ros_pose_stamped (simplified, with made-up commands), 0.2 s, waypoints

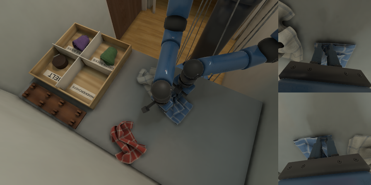R 448 -82 29, -5 13 -99, -31 -95 -11, 19. L 343 -46 33, 10 -2 -99, 31 95 1, 20. Base. Camera 665 -63 731, -30 -22 -93, -50 87 -4
right_pose: {position: {x: 0.4478, y: -0.0821, z: 0.0290}, orientation: {x: -0.986, y: 0.153, z: 0.033, w: 0.059}}
right_gripper: {position: 0.0186}
left_pose: {position: {x: 0.3432, y: -0.0459, z: 0.0327}, orientation: {x: 0.156, y: 0.986, z: -0.003, w: 0.052}}
left_gripper: {position: 0.0200}
base: {forward: 0.0000, left: 0.0000, turn_left: 0.000}

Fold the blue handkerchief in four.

right_pose: {position: {x: 0.4463, y: -0.0869, z: 0.0288}, orientation: {x: -0.986, y: 0.154, z: 0.033, w: 0.059}}
right_gripper: {position: 0.0216}
left_pose: {position: {x: 0.3412, y: -0.0514, z: 0.0324}, orientation: {x: 0.156, y: 0.987, z: -0.011, w: 0.049}}
